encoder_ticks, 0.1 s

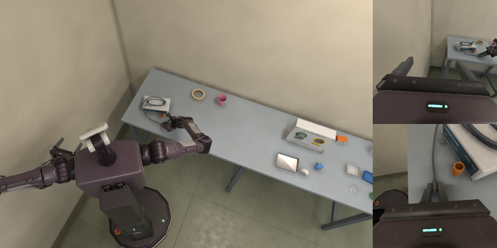R joints 16 63 -47 81 -30 15 -143, 493 -316 18, 45 55 -71, 77 -63 0, 15. L joints 31 106 -106 137 47 10 -128, 357 267 251, 86 -45 -26, -47 -88 -1, 110. Torso joints 870. Base. Camera -440 -202 1735, 46 -14 -88, -23 -97 4
2226,2764,1514,2964,1709,2223,418,15,2401,3250,840,3611,2585,2162,591,110,870,0,0,2048

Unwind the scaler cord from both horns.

2230,2790,1527,3014,1696,2204,448,0,2401,3250,840,3611,2585,2162,591,110,871,0,0,2048
